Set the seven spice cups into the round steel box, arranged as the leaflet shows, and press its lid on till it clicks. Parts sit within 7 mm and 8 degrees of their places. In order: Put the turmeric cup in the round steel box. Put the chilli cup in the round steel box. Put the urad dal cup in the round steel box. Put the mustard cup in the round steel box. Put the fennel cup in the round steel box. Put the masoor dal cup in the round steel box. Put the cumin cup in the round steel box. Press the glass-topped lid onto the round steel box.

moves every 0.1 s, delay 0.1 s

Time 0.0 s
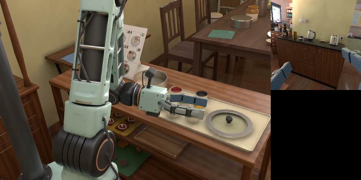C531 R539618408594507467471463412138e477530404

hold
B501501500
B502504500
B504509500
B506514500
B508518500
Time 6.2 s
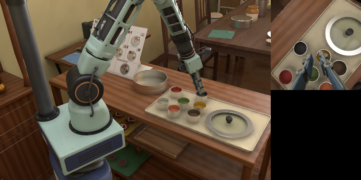C531 R559665514533594510529500404020e499536458

R495528499
R496529499
R498526500
R500519500
R501512500500500500500
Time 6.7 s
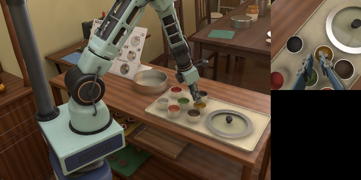C531 R557680514533594510529500404020e503543469

R500506499
hold
hold
hold
R500500500500500500480
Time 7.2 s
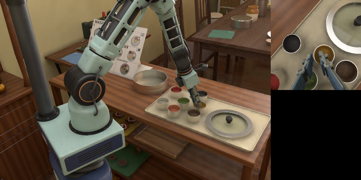C531 R557682514533594510529500404020e503543470

hold
hold
hold
hold
hold
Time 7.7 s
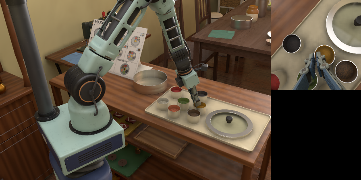C531 R557683514533594510529500404006e503543470

R500498500
R500487501
R499475501
R495462505500499500500
R489456512500497501500
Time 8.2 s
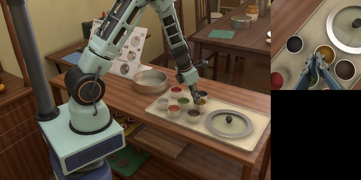C531 R557677514533594510529500404005e502541466

R480463523500494501500
R472476533500492501500
R466488540501492500500
R464496541501491500500
R463499542501491501500
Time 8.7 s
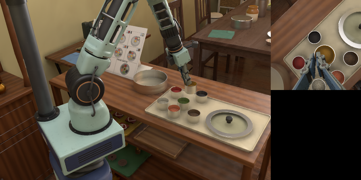C531 R545661528531594514539501408005e494534462

R464500541501491501500
R464500540501491501500
R463499540501491500500
R463500541501491500500
R463500542501491500500
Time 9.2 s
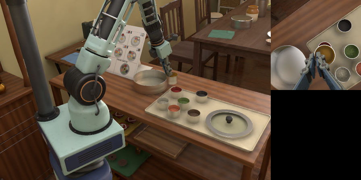C531 R526661551528594520554502416005e492537473

R464500541501491501500
R465501539501492501500
R466504538501494501500
R469507535501496500500
R479510524
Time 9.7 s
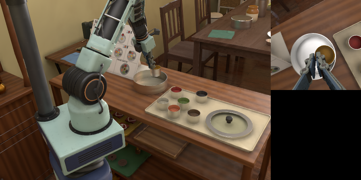C531 R506662576523594525567503425005e490546489

R488511513501499500500
R496507504
hold
hold
hold
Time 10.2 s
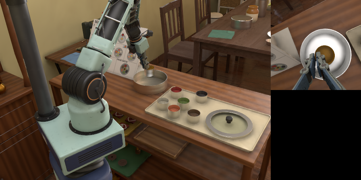C531 R502666581523594526568504426005e489548492

R502503501
R503506502
R502511502
R501516501
R500521500
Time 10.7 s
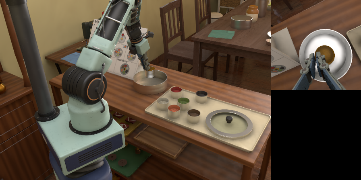C531 R503668582523594526568504426005e490550494

R500523500
R500522500
R500520500
R500515500
R500510500
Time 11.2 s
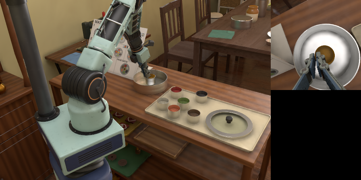C531 R503680582523594526568504427005e490555499

hold
hold
hold
hold
R500500500500500500514
hold
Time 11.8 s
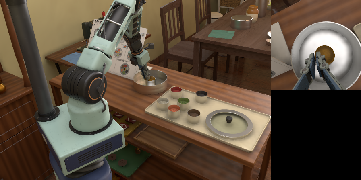C531 R503683582523594526568504426005e490557500

hold
hold
hold
hold
R500494499
R500483499
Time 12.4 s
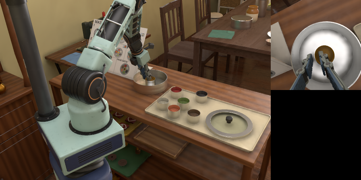C531 R503682582523594526568504426020e490556500

R506473493
R518470482499501499500
R528477472499503499500
R534488465500504499500
R536496463499504499500
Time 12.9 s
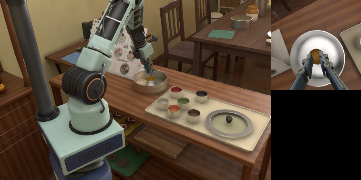C531 R509670574525594525566503425020e491548490

R538499461499504499500
R538500461499504499500
R538501461499504499500
R536501463499504499500
R535503464499503499500
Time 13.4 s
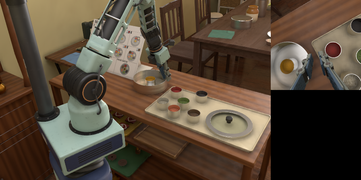C531 R528669553528593523561501420020e495542477

R528505472
R518508481499501500500
R510507490
hold
R501501499
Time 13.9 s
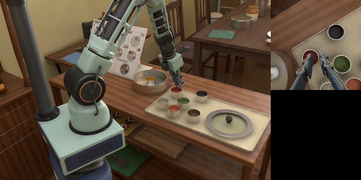C531 R541672539529593521558500419020e499541471

R500500500
hold
R499503501
R500510501
R500516501
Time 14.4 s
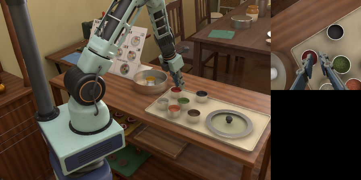C531 R541674539529593520558500419020e499541472

R500520501
R500518500
R500513500
R500508500
hold
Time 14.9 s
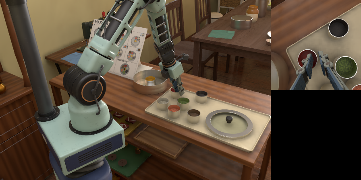C531 R541683539529593520558500418020e500546478

hold
hold
R500500500500500500480
hold
hold
hold
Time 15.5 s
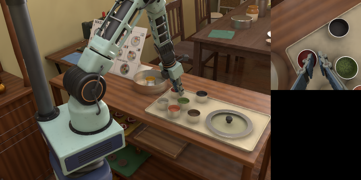C531 R541683539529593520558500419011e500546478

hold
hold
R500493500
R500482500
R498470503
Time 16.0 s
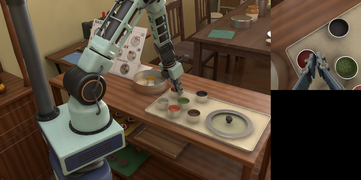C531 R541682539529593520558500418005e500545478

R494460510
R489461521500499499500
R483472533499498499500
R478485542
R476494546499498500500
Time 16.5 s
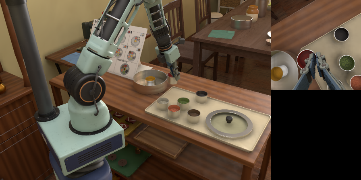C531 R536664548530593520559499419005e497540472

R476499547500498499500
R476500547500498499500
R477502544500498499500
R478506541
R483510533
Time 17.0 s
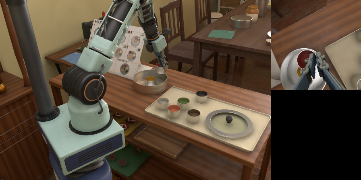C531 R523663576530593519562496422005e494551492

R490512520
R496509509501499500500
hold
R500500500
hold
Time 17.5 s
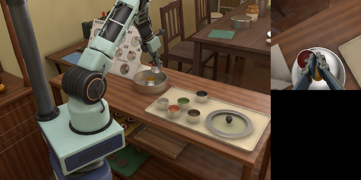C531 R520667584530593520562496422005e493555496

hold
R500502499
R500505499
R500511499
R500515500
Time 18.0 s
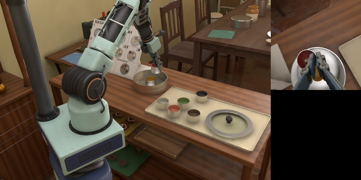C531 R520669584530593520562497422005e493556497

R500519500
R500521500
R500521500
R500518500
R500513500
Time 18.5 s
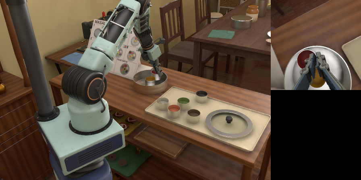C531 R520680584530593520563496422005e494560500

R500508500
hold
hold
hold
R500500499
R500500500500500500514
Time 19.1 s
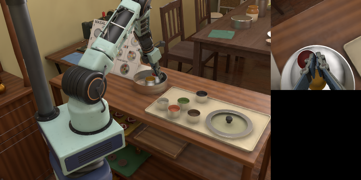C531 R520683584530593520562497422005e494562502

R500500500
hold
hold
R500498500
R500489500
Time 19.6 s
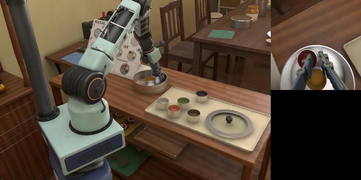C531 R520682584530593520562497422020e494562502

R500479498
R500472486500503500500
R500471473500507501500
R500479463499512502500
R500491458499515503500
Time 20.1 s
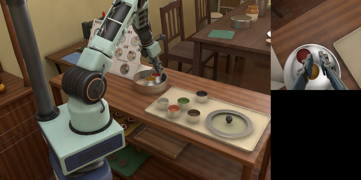C531 R519670574531594517554498416020e492550493

R501498455499517503500
R501500454499517503500
R501500455499517502500e496485482
R501501455499518502500
R500501456499517503500
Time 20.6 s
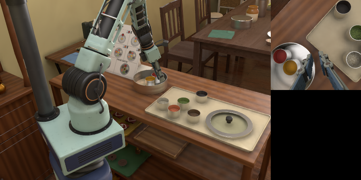C531 R519669551531595509529500404020e489542484

R500500455499517503500
R501500454499517503500
R501501454499517503500
R500503457500513502500
R500504460499509501500
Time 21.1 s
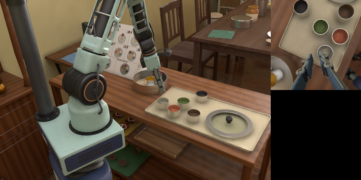C531 R518670525527596500496501400020e484533473

R500506470499505501500
R501508482
R501506492
hold
hold
